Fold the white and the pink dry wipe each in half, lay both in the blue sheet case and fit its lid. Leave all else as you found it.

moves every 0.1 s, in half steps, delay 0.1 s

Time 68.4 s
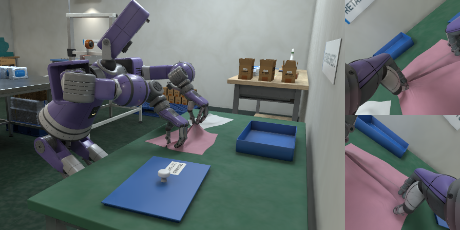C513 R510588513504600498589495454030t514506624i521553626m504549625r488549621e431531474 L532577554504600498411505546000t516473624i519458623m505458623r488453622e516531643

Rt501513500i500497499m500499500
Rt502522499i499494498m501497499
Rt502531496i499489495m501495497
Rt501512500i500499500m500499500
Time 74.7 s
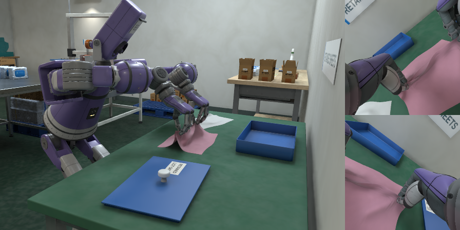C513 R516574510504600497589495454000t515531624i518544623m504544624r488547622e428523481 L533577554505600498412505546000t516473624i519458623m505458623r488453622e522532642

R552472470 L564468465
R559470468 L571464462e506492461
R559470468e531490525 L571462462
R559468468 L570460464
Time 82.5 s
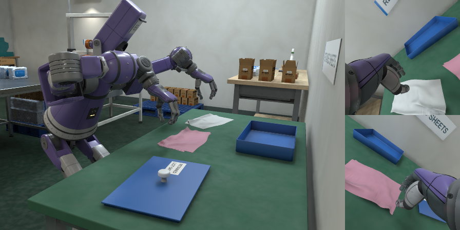C513 R499566518504600498589495454030t515525624i521569626m504569625r488570621e419517478 L544556597516598513404512524031t515476625i521430625m504431625r488430621e505520672

L512510558497492507500e473540540
L508516548495496509500e476546532
L504524537494500511500e481554523
L499526520494504511500
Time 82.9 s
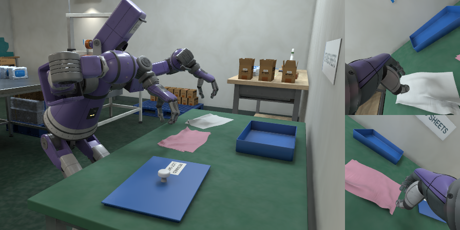C513 R499566518505600498589495454030t515525624i521569626m504569625r488570621e419517478 L546558610510599511402508519031t515476625i521430625m504431625r488430621e499528681

Re501498498 L496528505491508511500e497560507
Re500502500 L495528491491514511500e501562498
L493526477490518510500e508560486
L490522464491520508500e515554478
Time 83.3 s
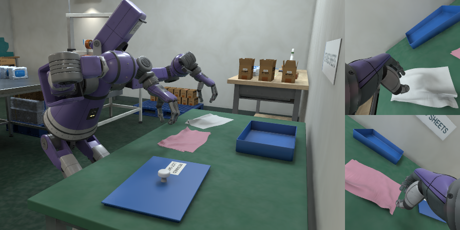C513 R499566518504600498589495454030t515525624i521569626m504569625r488570621e419517478 L546564611503600505403502524031t515476625i521430625m504431625r488430621e498541683

L488520454492522507500e520550472
L489514447493524505500e525544466
L487508443495526503500e527538460
L485504439494526501500e526530462
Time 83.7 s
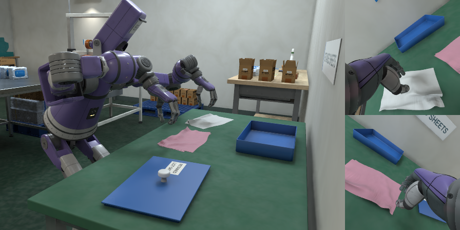C513 R499566518504600498589495454030t515525624i521569626m504569625r488570621e419517478 L543568602498600499408499540031t515476625i521430625m504431625r488430621e502551677

L483498438496526499500e527520460
L484496441497526497500e525516459
L483492445498524499500e525512459
L483492451500522497500e523506462
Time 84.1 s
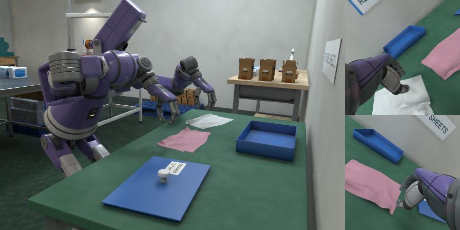C513 R499566518504600498589495454030t515525624i521569626m504569625r488570621e419517478 L540568589498600497417500556031t515476625i521430625m504431625r488430621e508556669

L482490455501520496500e521502468
L485492462499518494500e516500474
L488492470500514497500e513500477
L492492475500512497500e511500480
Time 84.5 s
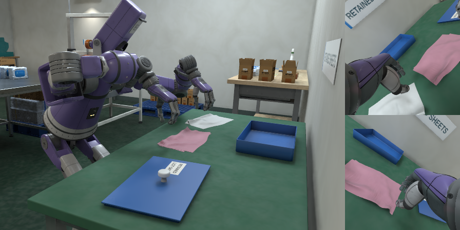C513 R499566518504600498589495454030t515525624i521569626m504569625r488570621e419517478 L536566579501600498427502568031t515476625i521430625m504431625r488430621e512557661

L494494482500508497500e507498488
L495498491
L498498496500502500500
hold
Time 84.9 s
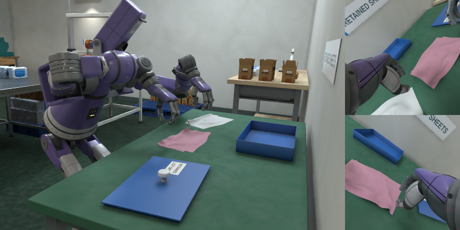C513 R499566518504600498589495454030t515525624i521569626m504569625r488570621e419517478 L535565576502600498431503572031t515476625i521430625m504431625r488430621e514557658

hold
hold
B500501500
B499505501
R502500501 B498510503
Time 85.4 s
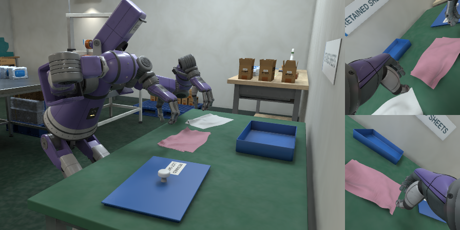C513 R499566518505600498589495454030t515525624i521569626m504569625r488570621e419517478 L535565575502600498431503573031t515476625i521430625m504431625r488430621e514557658

B496515504
B495520505
B494524506
B494529507
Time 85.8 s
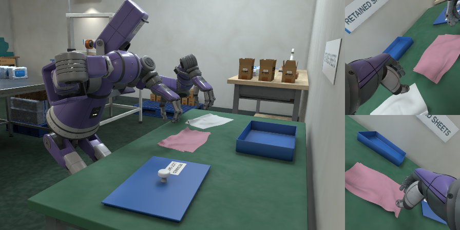C513 R503566524505600498589495455030t515525624i521569626m504569625r488570621e423517484 L537565582502600498431503572031t515476625i521430625m504431625r488430621e516557665

B493532508
B492535509
B491536509
B491538509
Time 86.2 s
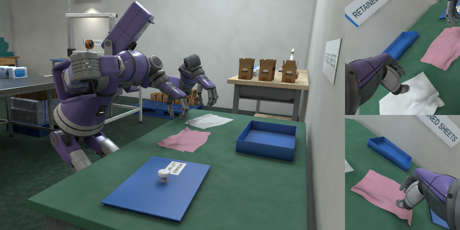C513 R510566539505600498590495457030t515525624i521569626m504569625r488570621e431517497 L543565598502600498429503570031t515476625i521430625m504431625r488430621e520557679

B491538509
B491539510
B491538510
B491536509
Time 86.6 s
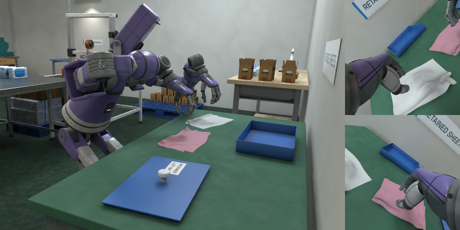C513 R518566557505600498591495459030t515525624i521569626m504569625r488570621e440517513 L550565617502600498427503568031t515476625i521430625m504431625r488430621e524557698

B492533508
B493531507
B494527507
B495523506
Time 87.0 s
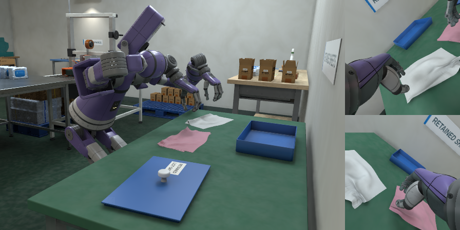C513 R524566574505600498592495462030t515525624i521569626m504569625r488570621e448517527 L555565634502600498426503567031t515476625i521430625m504431625r488430621e527557714

B496519505
B497514503
B498508502
hold
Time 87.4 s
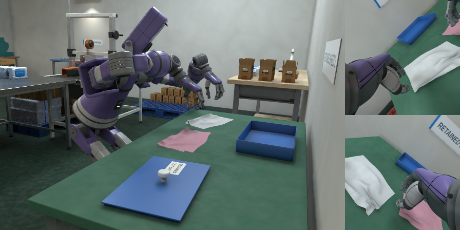C513 R528566583505600498593495463030t515525624i521569626m504569625r488570621e453517536 L558565644502600498425503566031t515476625i521430625m504431625r488430621e529557724

hold
hold
hold
hold
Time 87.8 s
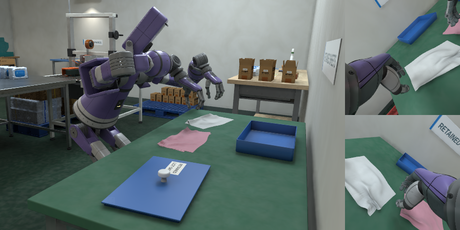C513 R529566584505600499593495463030t515525624i521569626m504569625r488570621e453517536 L558565644502600498424503565031t515476625i521430625m504431625r488430621e529557725

hold
R499500502
R497504510500506500500 L498504496
R495508522500512500500 L497510495
R494514533500520500500 L493516492
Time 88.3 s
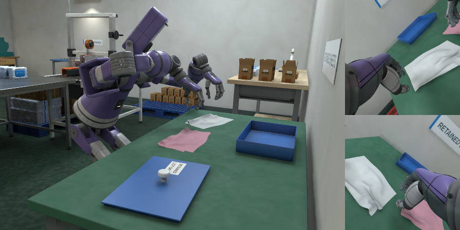C513 R528566585505600498592495461030t515525624i521569626m504569625r488570621e454517537 L558565644502600498424503565031t515476625i521430625m504431625r488430621e529557724

R492516542500528503500 L492518491
R491518547500532503500 L495516491
R490522548500532503500 L495518491
R489532545502526501500 L493530489
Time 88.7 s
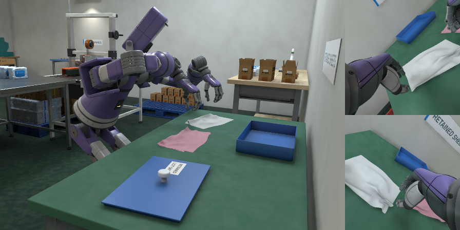C513 R526570594503600498582496443030t515525624i521569626m504569625r488570621e463516544 L557569642502600498424503565031t515476625i521430625m504431625r488430621e529559724

R489538542500518500500e543508540 L490542487
R494538533500510500500e532506531 L490544487
R495528522e519508518 L493538489
R497516510 L497522495
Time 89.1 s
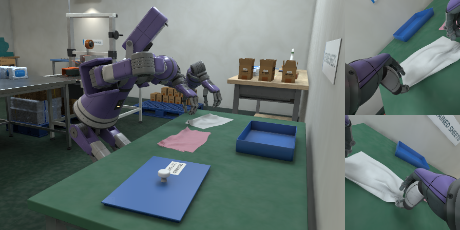C513 R525577602503600498575497434030t515525624i521569626m504569625r488570621e471517552 L555576640502600498424503565031t515476625i521430625m504431625r488430621e528562724

hold
L500498500
hold
R503502500t500498500i500503500m500503500r500502500 L500502500t500502500i500498500m500498500r500497500
R506512499t500496500i500504500m500504500r500504500 L500512500t500504500i500496500m500496500r500496500
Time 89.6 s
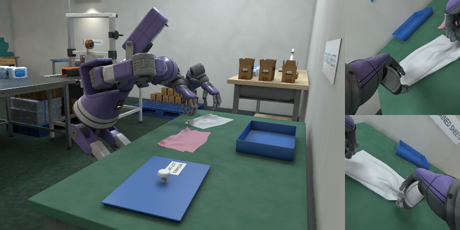C513 R524578603503600498575497434030t515525624i521569626m504569625r488570621e473518552 L555578639502600498424503565031t515476625i521430625m504431625r488430621e527563724

R510524498 L497524503
R511530496500498500500 L499530504i500498500
R511530496 L499528504
R507524498 L500524503
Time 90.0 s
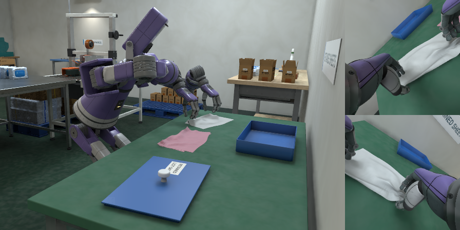C513 R526582602502600498576497435037t515521624i521573626m504573625r488574621e473521552 L554582640502600498424503565038t515480625i521427625m504427625r487427621e526564726

R504520501 L499520502
R503518500 L499518502
R501516498 L500516500
R498510499 L500510500
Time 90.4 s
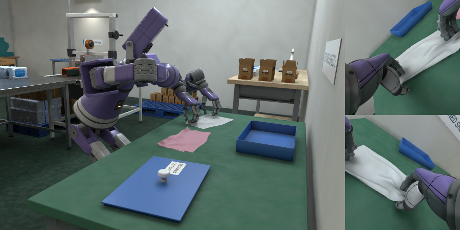C513 R527587602502600498576497435037t515521624i521573626m504573625r488574621e474524553 L554587640502600498424503565038t515480625i521427625m504427626r487426621e524565728

R500504500 L500506500
R500504500 Lt500499500
hold
Rt500503500i500496500m500497500r500497500 Lt500496500i500502500m500503500r500503500
R503504497t500505500i500494500m500495500r500495500 L503504497t500495500i500504500m500505500r500505500
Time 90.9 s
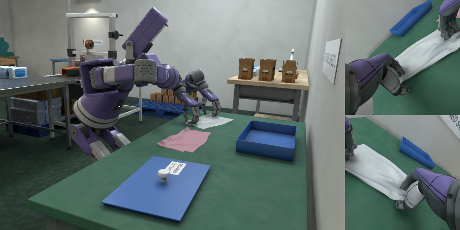C513 R527588602503600498576497435037t515521624i521573626m504573625r488574621e474524553 L554588640502600498424503565039t515480624i521427625m504427625r487426621e524566728

R505504494i500494500m500495500 L505504494i500504500m500505500
R509504492i500493500m500494500r500495500 L508504493t500494500i500504500m500505500r500505500
R509504492t500506500i500493500m500494500r500495500 L509504492t500492499i500504500m500505499r500505500
R509504492i500493500m500494500r500495500 L509504492i500504500m500505500r500505500
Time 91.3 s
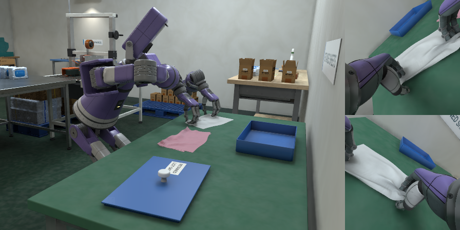C513 R528588602502600498576497435031t515521625i521566626m504567626r488569621e474525552 L555587640502600498424503566034t515481625i521431625m504432625r488432621e524566727

R508504493t500507500i500493500m500494500r500495500 L509504492t500492499i500504500m500505500r500505500
R508506493t500508500i500493500m500494500r500495500 L508504493i500504500m500504500r500505500
R508506491t500509499i500493499m500494499r500495500 L509504495t501494500i500504500m500505500r500505500
R509506489t500511499i500493499m500494500r500495500 L509504495t501494500i500505500m500505500r500505500
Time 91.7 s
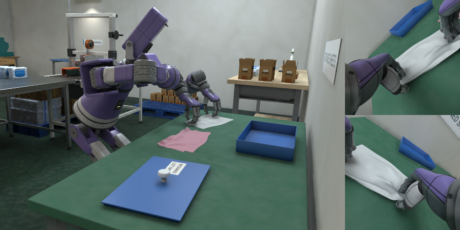C513 R529588601502600499576497435022t515522626i521558626m504560626r488562621e474525552 L556587638502600498424503565024t514476625i521436625m504438625r488438621e525567725

R509506492t500512499i500493499m500495500r500495500e498496499 L509504492t500493500i500505500m500505500r500505500
R509506492m500495500r500495500e500494503 L509504492t500491499i500505500m500505500r500505500
R509506492t501511499i500495499m500494500r500495500 L509504492t500490499i500505500m500505500r500505500
Rt501511499m500494500r500495500 Lt500491499i500505500m500505500r500505500
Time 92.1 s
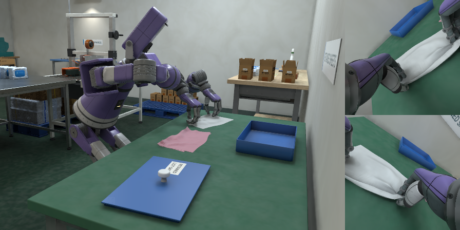C513 R530588599502600499576497435009t514528626i521550625m504553626r488556622e474524552 L557587637502600498424503565015t515473625i521441625m504444625r487444622e526567724

Rt501511499m500495500r500495500 Li500505500m500505500r500505500
Rt501511499r500495500 Lt501491499i500505500m500505500r500505500
Rt501513499r500495500 Lt501492500i500505500m500505500r500504500
Rt501514498 Lt500493500i500506499r500503500
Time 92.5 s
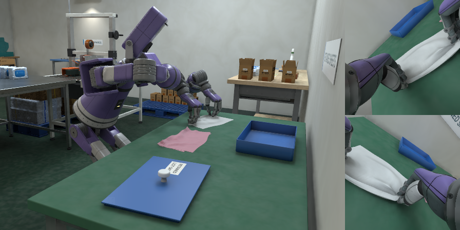C513 R531587599502600499576497435001t514532626i522548625m504548626r487550622e474524552 L558587637502600498424503565003t515467625i521447626m504450626r487450622e526567723

Rt501515497 Lt500492499
Rt501517495i499494498m501496498 Lt500490499
Rt502525491i498489495m501494496 Lt500491497
Rt503531487i497485493m501492495 Lt501484494i499506497m500505497
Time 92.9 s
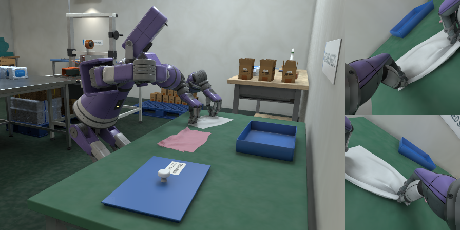C513 R531587599502600499576497435000t515534627i522549625m503549626r487547622e474524552 L558587637503600498424503565000t515463626i521452625m504451626r487453622e526567723

Rt503531488 L503506500t503476490i499511495m501508496
Ri497486494 Lt503476490i499512495m501508496
R501496498 L503494500
R501482498 L503480500
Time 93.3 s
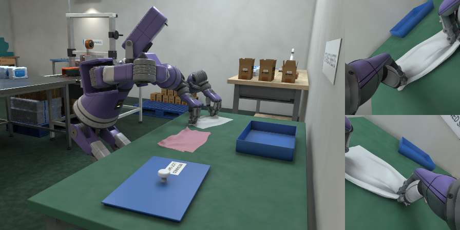C513 R531587599503600498576497435000t515535626i524548625m503548626r487547622e474524552 L558587637502600498424503565000t514458624i522452625m504454625r487453622e526567723

R501468498 L501468498
R500460500 L500462500
R500460500 L500462500
R500466500 L500468500
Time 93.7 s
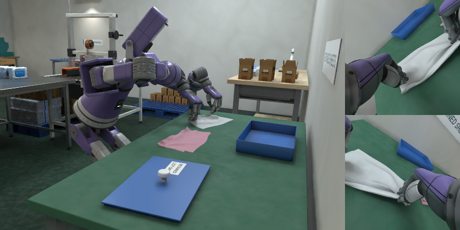C513 R531582599502600498576497435000t514535626i523548625m503548626r487547622e473521551 L558582637502600498424503565000t515455624i524453625m504454625r487453622e528565722

R500478500 L500478500t500502501i497497501m500495500r500496500
hold
R500498500 L500498500m500496500
Lt501496499i498502499m500499500
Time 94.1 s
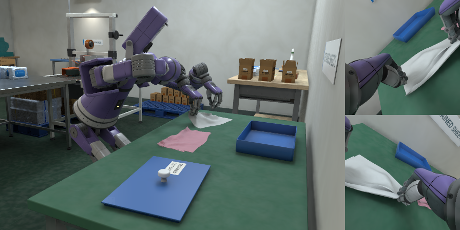C513 R531577599503600498576497435000t514535626i523548625m503548626r487547622e472519551 L558577637502600498424503565000t514457624i522449626m504451625r487450622e529564720

Li499503498
Lt501497499i500502499
Lt502496499i500503499
hold
